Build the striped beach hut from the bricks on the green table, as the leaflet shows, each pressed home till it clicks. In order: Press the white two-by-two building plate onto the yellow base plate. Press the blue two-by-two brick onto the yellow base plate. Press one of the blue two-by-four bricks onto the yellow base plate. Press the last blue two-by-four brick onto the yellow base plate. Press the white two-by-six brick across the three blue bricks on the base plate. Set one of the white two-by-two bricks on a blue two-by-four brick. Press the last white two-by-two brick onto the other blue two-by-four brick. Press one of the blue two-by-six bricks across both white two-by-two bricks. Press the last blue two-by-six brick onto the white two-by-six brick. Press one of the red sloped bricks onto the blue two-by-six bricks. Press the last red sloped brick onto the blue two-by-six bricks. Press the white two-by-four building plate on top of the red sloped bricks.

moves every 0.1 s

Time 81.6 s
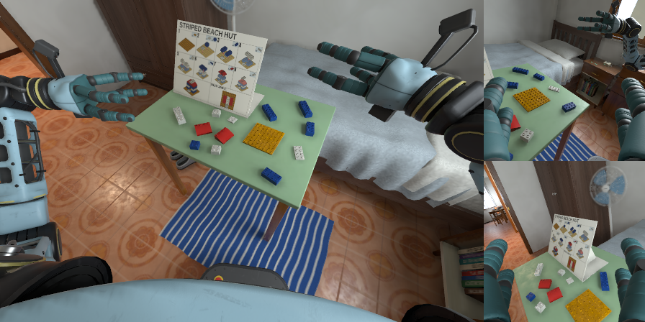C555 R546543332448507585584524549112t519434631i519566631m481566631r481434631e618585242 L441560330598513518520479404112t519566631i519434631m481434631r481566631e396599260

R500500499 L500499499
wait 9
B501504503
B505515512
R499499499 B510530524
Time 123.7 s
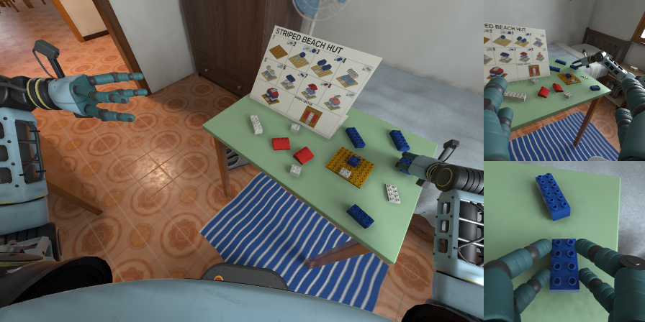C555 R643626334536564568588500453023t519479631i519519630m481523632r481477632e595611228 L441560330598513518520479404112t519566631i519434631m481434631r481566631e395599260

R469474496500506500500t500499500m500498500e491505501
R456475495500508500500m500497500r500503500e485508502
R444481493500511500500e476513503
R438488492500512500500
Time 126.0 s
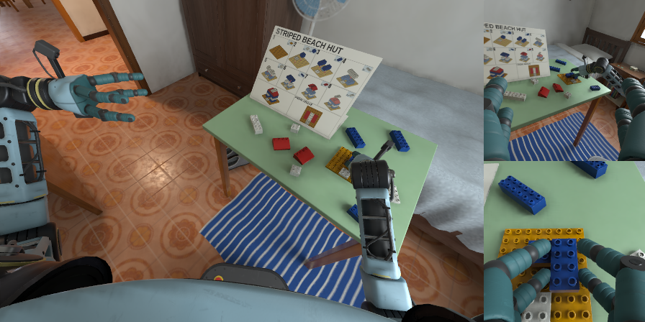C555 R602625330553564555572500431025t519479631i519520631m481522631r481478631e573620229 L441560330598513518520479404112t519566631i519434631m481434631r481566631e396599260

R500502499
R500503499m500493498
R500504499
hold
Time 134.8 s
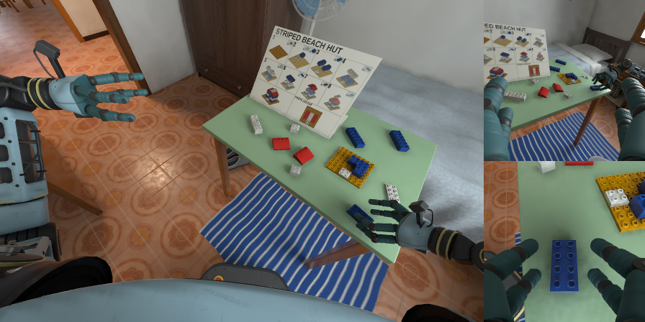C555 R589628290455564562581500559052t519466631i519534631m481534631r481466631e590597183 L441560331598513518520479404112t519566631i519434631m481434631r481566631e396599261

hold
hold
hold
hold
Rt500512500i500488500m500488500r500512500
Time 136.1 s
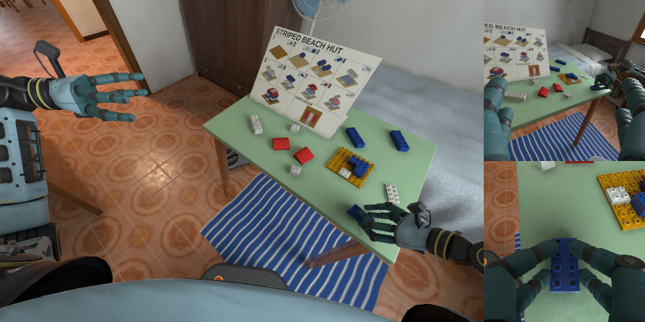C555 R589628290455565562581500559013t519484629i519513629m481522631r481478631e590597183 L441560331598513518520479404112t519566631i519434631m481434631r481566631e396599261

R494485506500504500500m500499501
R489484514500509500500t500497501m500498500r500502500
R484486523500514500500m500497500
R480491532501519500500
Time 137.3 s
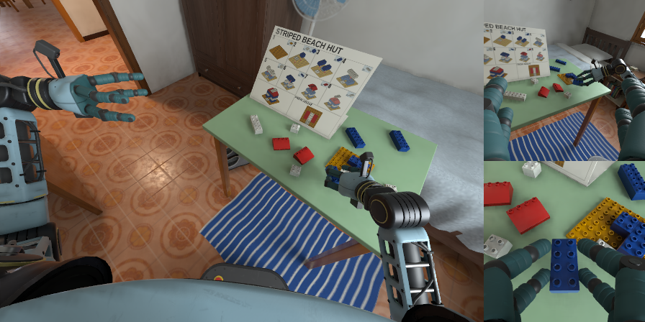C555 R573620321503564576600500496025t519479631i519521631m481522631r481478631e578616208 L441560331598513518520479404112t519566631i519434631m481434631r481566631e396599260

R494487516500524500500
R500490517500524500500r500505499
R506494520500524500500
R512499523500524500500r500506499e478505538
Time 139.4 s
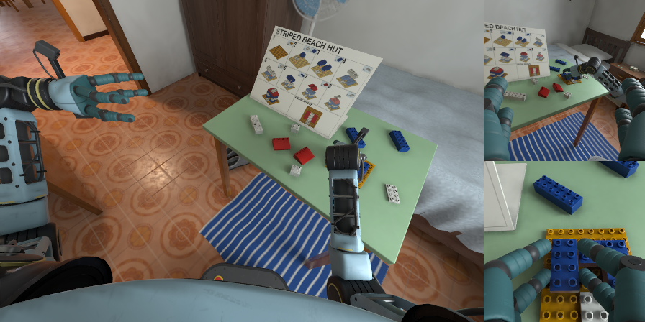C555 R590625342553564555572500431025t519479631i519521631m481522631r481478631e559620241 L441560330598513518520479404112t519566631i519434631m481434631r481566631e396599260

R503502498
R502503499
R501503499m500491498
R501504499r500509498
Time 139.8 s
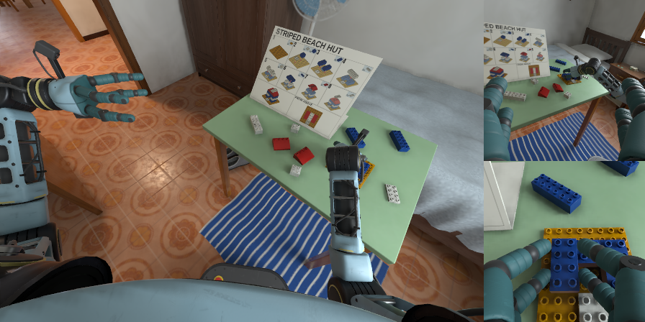C555 R590626341553564555572500431025t519479631i519521631m481522631r481478631e560620240 L441560330598513518520479404112t519566631i519434631m481434631r481566631e396599260

hold
hold
R501501499
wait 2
Rt500491500i500509499m500500498r500500498
Ri500509499m500502498r500499498
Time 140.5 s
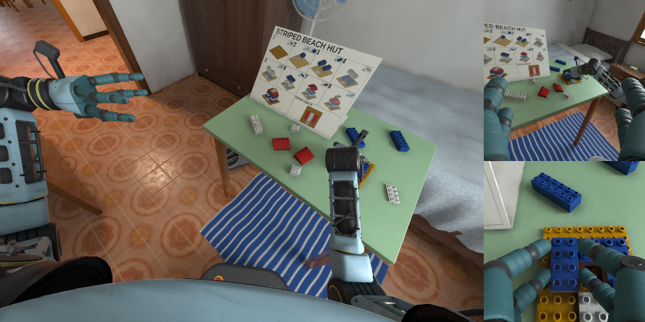C555 R590627341553564555572500431029t519477631i519522631m481522631r481478631e560620240 L441560330598513518520479404112t519566631i519434631m481434631r481566631e396599260

Ri500507500m500503499r500497499
Rm500504499r500497499
Rm500505501r500496500
Rm500505501r500496501
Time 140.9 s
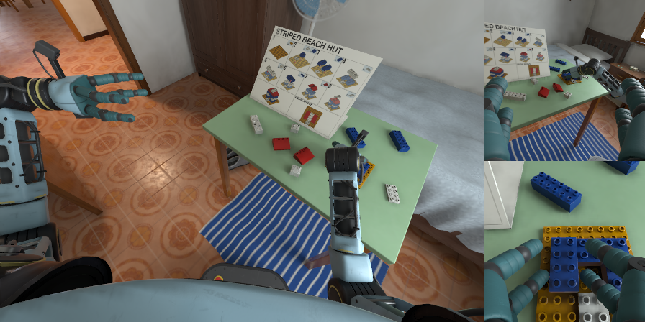C555 R590627341553564555572500431043t519470631i519529631m481526630r481474630e560620240 L441560330598513518520479404112t519566631i519434631m481434631r481566631e396599260

Rr500496501
hold
hold
R500493499
R500487499
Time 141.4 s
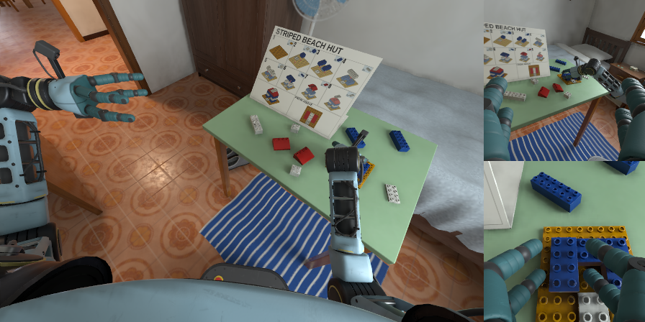C555 R590627341553564555572500431043t519470631i519529631m481529631r481471631e559620240 L441560330598513518520479404112t519566631i519434631m481434631r481566631e396599260

R500482499
R501483499
R501487500
hold
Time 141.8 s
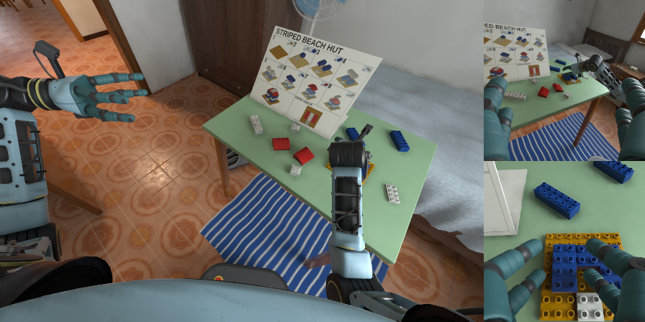C555 R590622341553564555572500431043t519470631i519529631m481529631r481471631e559620242 L441560330598513518520479404112t519566631i519434631m481434631r481566631e396599260

hold
hold
R503500501t500506500i500494500m500495500r500505500
R506501503t500512500i500488500m500489500r500511500e506500504
R508501505t500512500i500488500m500489500r500511500
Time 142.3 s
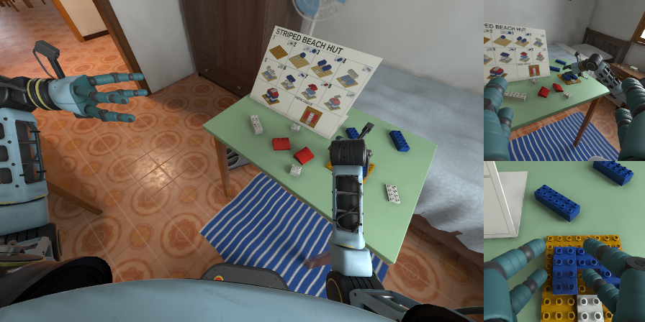C555 R591621342553564555572500431033t519476631i519525631m481525631r481475631e560620243 L441560330598513518520479404112t519566631i519434631m481434631r481566631e396599260

R508501505t500512500i500488500m500489500r500511500
Rm500489500r500511500
R502501501t500505498i500491497m500492498r500508498
R501504500t500504500i500496500m500497500r500503500
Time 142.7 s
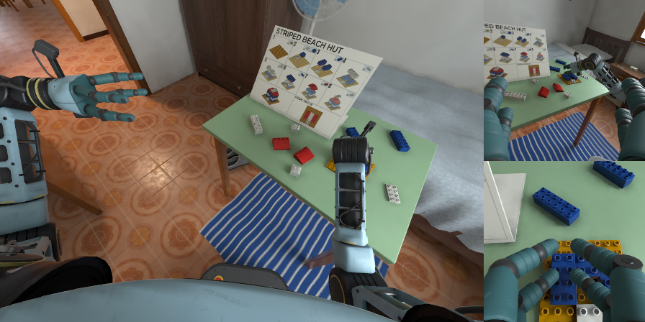C555 R593621343553564555572500431009t519487631i519513631m481512631r481487631e561619244 L441560330598513518520479404112t519566631i519434631m481434631r481566631e396599260

R501509500t500505498i500492497m500493497r500507497
R501514500t500512495i500482492m500482492r500518492
R502515501t500501499i500497499m500497499r500503499
R501513501t500506498i500490496m500491496r500509496
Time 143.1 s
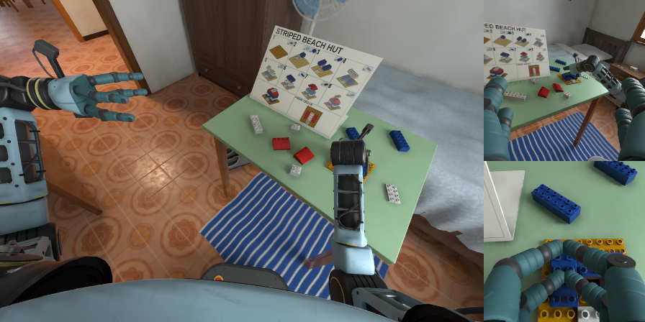C555 R593624344553564556572500431000t519493629i519505628m481506628r481494628e561619244 L441560330598513518520479404112t519566631i519434631m481434631r481566631e396599260

R501514502t500501500i500498499m500499500r500501500
R503512501t500499501i500502501m500503502r500497502
R504512499
R503511499
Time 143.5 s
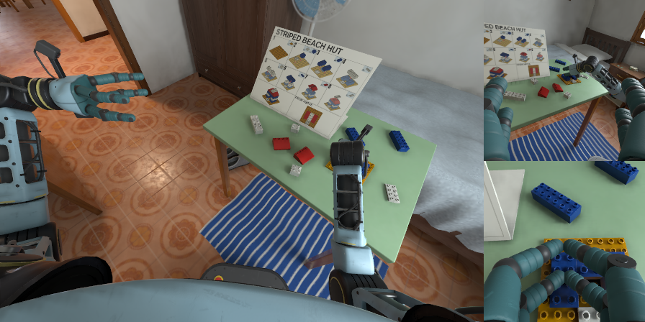C555 R594625345553564556572501431000t519492630i519506629m481506627r481494628e561620244 L441560331598512518520479404112t519566631i519434631m481434631r481566631e396599261

R502509500t500505498i500493497m500496499r500504499
R500502500t500510495i500485492m500489495r500512494
R499494499t500510495i500485492m500489494
R499490498t500503499i500494498m500497499r500504499
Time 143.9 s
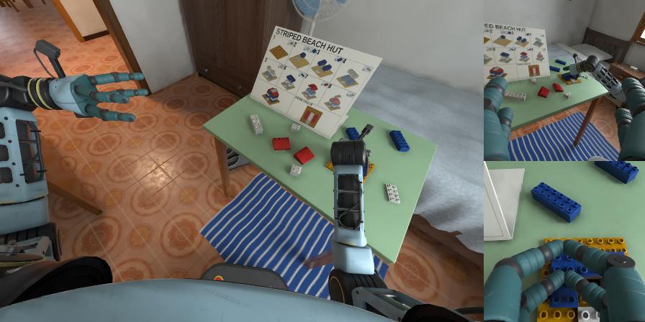C555 R593624344553565555572500431000t519494629i519505628m481506627r481494628e561619244 L441560331598513518520479404112t519566631i519434631m481434631r481566631e396599261

R499487498t500498501i500502501m500504502r500496502
Rt500497501i500502501
Rt500497501i500503501m500506502r500494502
R501498499t500501500i500497499m500499500r500501500
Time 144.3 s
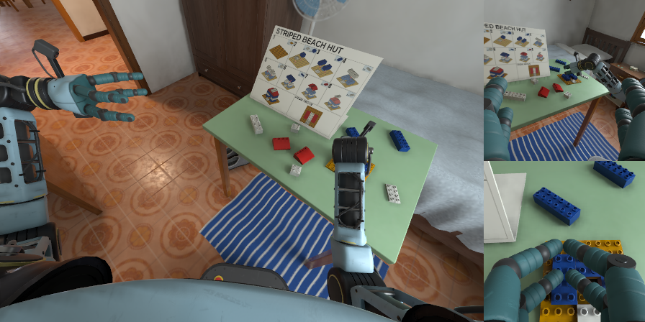C555 R593621344553564555572500431000t519491630i519507629m481509629r481490629e560619245 L441560330598513518520479404112t519566631i519434631m481434631r481566631e396599260

Rt500507497i500490495m500491496r500509496
Rt500511495i500484492m500483492r500517492
Rt500509496i500487493m500487494r500513493
R499500498t500502499i500496498m500498499r500503499
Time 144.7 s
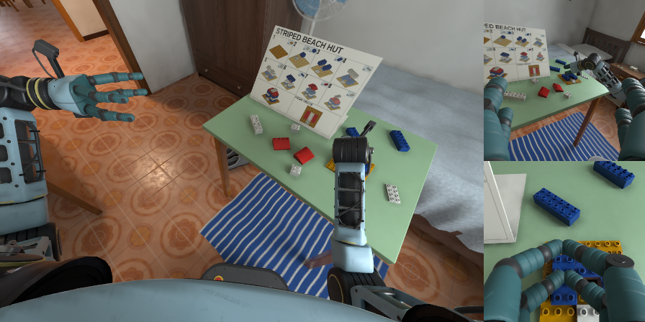C555 R593621344553564555572500431000t519493629i519504628m481505628r481494628e560619245 L441560330598513518520479404112t519566631i519434631m481434631r481566631e396599260

R498500496t500498501i500503501m500504502r500497502e503500497
R496500495r500497501
R497501495
R498505496t500501499i500498499m500499499r500501499
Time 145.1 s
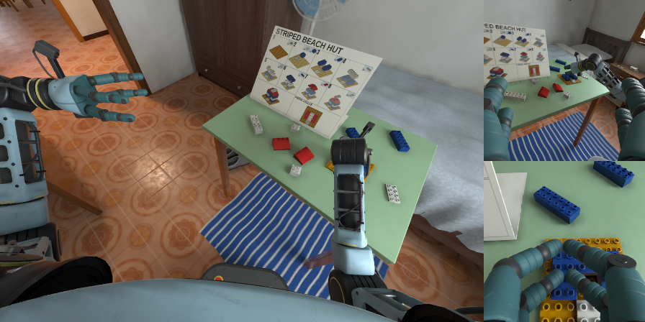C555 R591621342553564555572500431000t519491630i519507629m481509630r481492629e561619243 L441560330598513518520479404112t519566631i519434631m481434631r481566631e396599260

R499509498500500500500t500505498i500492497m500493497r500507497
R501514500t500507497i500490495m500490495r500510496
R502516501t500507497i500489495m500489495r500511495
R502514501t500501500i500498500m500499500r500501500
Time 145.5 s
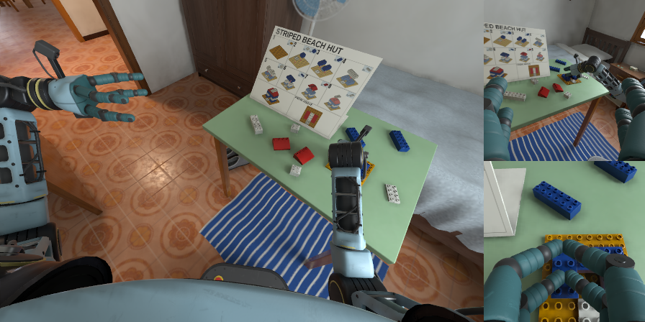C555 R591624343553564556572500431000t519493629i519504628m481506628r481494628e561620242 L441560330598513518520479404112t519566631i519434631m481434631r481566631e396599260

R502515502t500498501i500502501m500503502r500497502
R503515501m500503501r500497501
R505515499
R504515499t500503499i500496498m500499500r500501500
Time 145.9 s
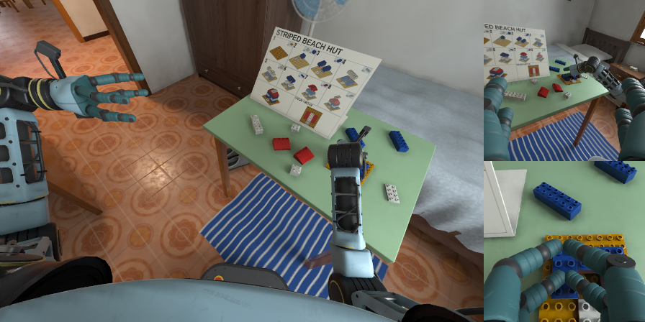C555 R592624344553563556572501431000t519491630i519506630m481506627r481494627e561620243 L442560331598512518520479404112t519566631i519434631m481434631r481566631e397599261

R503513500t500507497i500490495m500494498r500506498
R501505499t500509495i500487493m500491496r500509496
R500496498t500506497i500492496m500495498r500506498
R499492498t500498501i500502501m500505503r500496503
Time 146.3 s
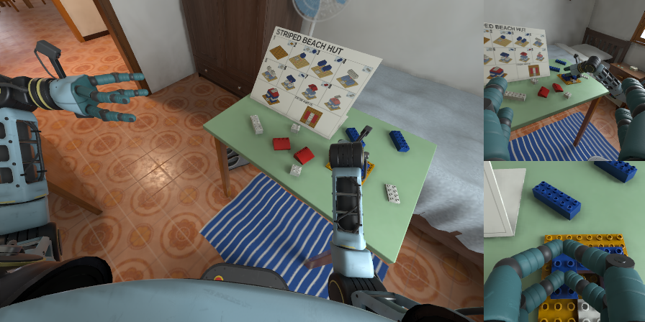C555 R592624343553564556572501431000t519493629i519504628m481506627r481494627e561620243 L442560331598513518520479404112t519566631i519434631m481434631r481566631e396599261

R500489498
R502490501m500504502r500497502
R506495504t500502499i500498499m500498499r500502499
R506503505t500507497i500490495m500490495r500510495
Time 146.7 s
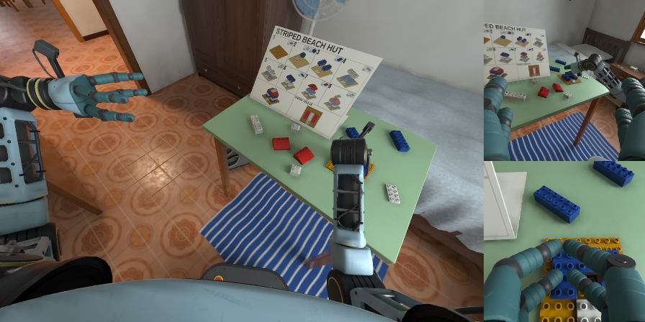C555 R592621343553564555572500431000t519491630i519506629m481510629r481491630e560619244 L441560330598513518520479404112t519566631i519434631m481434631r481566631e396599260

R504510503t500508496i500488494m500487494r500513494e505500499
R502514501t500505498i500493496m500494497r500506497
R502516500t500498501i500502501m500503502r500497502
R502514501
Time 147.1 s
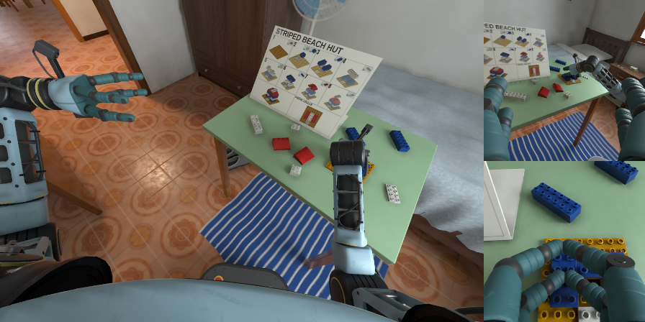C555 R593624344553564555572500431000t519492629i519505629m481506628r481494628e561619243 L441560330598513518520479404112t519566631i519434631m481434631r481566631e396599260

R501512502
R503512501t500501499i500498499m500501501r500499500
R504512500t500505497i500492496m500496498r500504498
Rt500507497i500490495m500494497r500506497
